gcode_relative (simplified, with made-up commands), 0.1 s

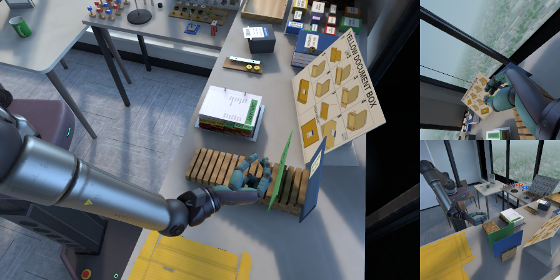R 678 -19 313, 41 91 4, 89 -39 -23, 8, tips 15 35 124, 23 58 125, 6 58 125, -10 40 66, -22 39 60. Base. Camera 589 -329 882, -4 54 -84, 100 5 -2

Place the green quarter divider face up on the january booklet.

G91 G1 X7.2 Y-16.6 Z-16.1 A-3.1 B-1.6 C1.2 S8.6
